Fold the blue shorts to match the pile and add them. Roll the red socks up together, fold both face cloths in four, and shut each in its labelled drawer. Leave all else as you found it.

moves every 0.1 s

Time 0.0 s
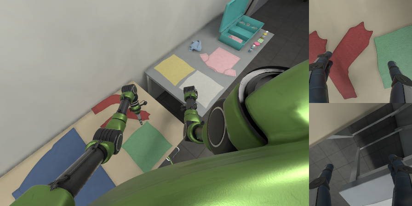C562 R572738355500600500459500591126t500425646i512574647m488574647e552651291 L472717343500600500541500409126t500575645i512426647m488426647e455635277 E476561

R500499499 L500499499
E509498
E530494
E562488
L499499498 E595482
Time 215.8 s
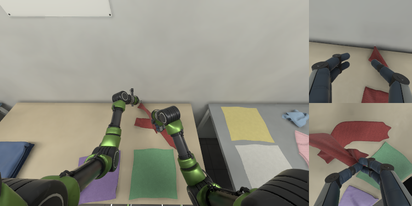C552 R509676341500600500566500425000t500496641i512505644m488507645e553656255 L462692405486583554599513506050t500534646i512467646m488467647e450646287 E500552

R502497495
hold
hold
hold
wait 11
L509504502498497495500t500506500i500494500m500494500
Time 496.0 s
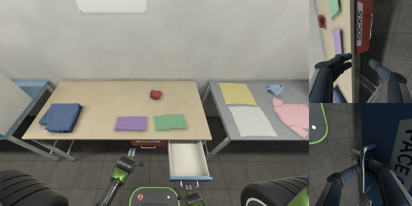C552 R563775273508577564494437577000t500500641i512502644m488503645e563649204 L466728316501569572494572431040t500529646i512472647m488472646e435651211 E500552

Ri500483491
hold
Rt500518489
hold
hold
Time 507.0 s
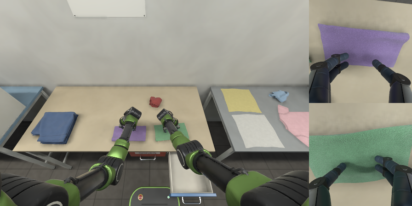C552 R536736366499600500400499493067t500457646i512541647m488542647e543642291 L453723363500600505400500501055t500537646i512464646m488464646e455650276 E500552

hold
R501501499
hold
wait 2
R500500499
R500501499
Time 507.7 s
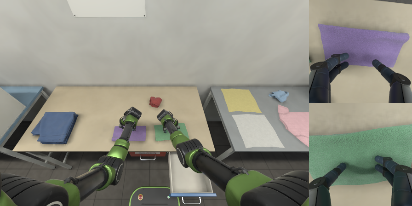C552 R537738366499600500400499493067t500457646i512541647m488542647e543641292 L453723363500600505400500501055t500537646i512464646m488464646e455650277 E500552

R500501499
R500501499
R500501498
R500502498
Ri500501500
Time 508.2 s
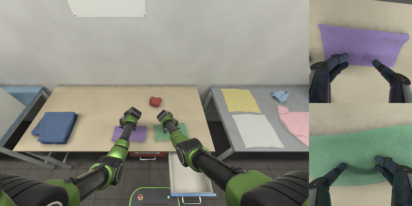C552 R536738366499600500400499493067t500457646i512541647m488542647e542641293 L453723363500600506400500501055t500537646i512464646m488464646e455650277 E500552

hold
Rt500505500i500496500m500496500
R500502499t500518497i500486498m500486498
Rt500530493i500477496m500477496
R501502498t500529491i500476495m500476495
R501501498t500517495i500484497m500484497
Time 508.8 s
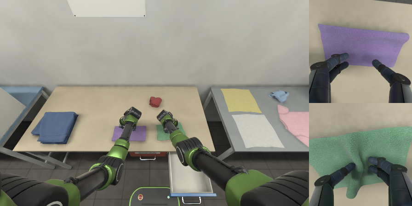C552 R536739366499600500400499493022t500483640i512522643m488522643e542640293 L453723363500600505400500501055t500537646i512464646m488464646e455650277 E500552

Rt500503501i500493500m500493500
R501501498t500497504i500498502m500498502
Rt500496504i500500502m500500502
R501502498t500497503m500501502
Rt500498502
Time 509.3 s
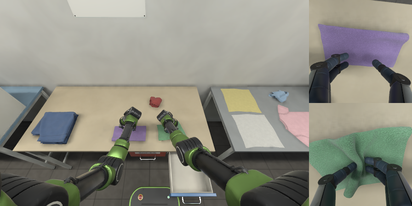C552 R537739367499600500400499493018t500482643i512518645m488518645e542640294 L453723364500600506400500501055t500537646i512464646m488464646e455650277 E500552

Rt500497501i500502501m500502501
Rt500492502i500507502m500507502
Rt500486502i500513502m500513502
Rt500485502i500515502m500515502
R500502498t500486501i500514501m500514501
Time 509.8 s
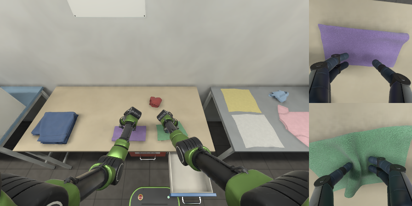C552 R537739367499600500400499493040t500471645i512528646m488527646e542640294 L453723364500600506400500501055t500537646i512464646m488464646e455650277 E500552

Rt500489501i500511501m500512501
R500502497t500491500i500509500m500510500
Rm500508500
R501502497t500504500i500498500m500498500
Rt500519496i500485498m500485498
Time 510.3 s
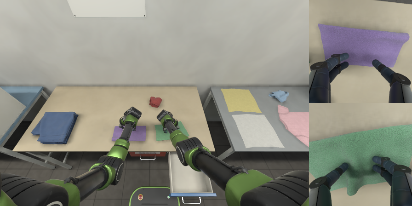C552 R536739367499600500400499493053t500465645i512535646m488535646e542640294 L453723364500600506400500501055t500537646i512464646m488464646e455650277 E500552

Rt500530491i500476495m500476495
Rt500530490i500475494m500475494
Rt500522491i500480494m500479494
Rt500511498i500488498m500487498
R501501498t500505501i500493500m500493500
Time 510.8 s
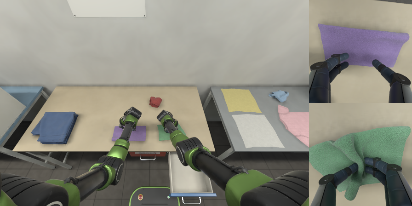C552 R536739366499600500400499493010t500488640i512516643m488515643e542640293 L453723363500600506400500501055t500537646i512464646m488464646e455650277 E500552

Rt500501502i500497501m500497501
R501503498t500499502i500498501m500498501
R500503498t500498502i500499501m500499501
R500502498m500499500
Rt500497502i500501501m500502501
Ri500500501m500500501
Rt500507498i500494498m500493498
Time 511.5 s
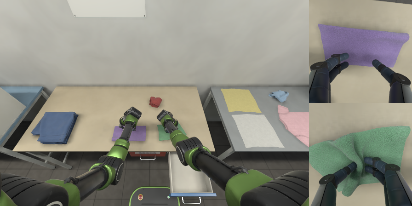C552 R537739367499600500400499493015t500483644i512516646m488516646e542640294 L453723364500600506400500501055t500537646i512464646m488464646e455650277 E500552

Rt500516493i500487495m500486495
R500502498t500517493i500486495m500486495
Rt500522489i500482493m500482493
Rt500522488i500481492m500481492
Rt500522488i500481492
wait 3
R501495499
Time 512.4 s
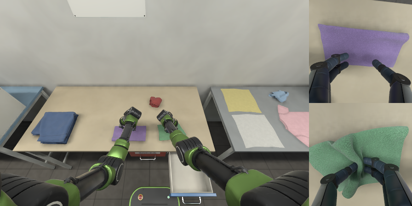C552 R536739367499600500400499493008t500487642i512513644m488512644e542640294 L453723364500600506400500501055t500537646i512464646m488464646e455650277 E500552

R502491498
R502487498501500499500m500482492
R501484498
R501479497502500499500t500522488
R501476496503500500500
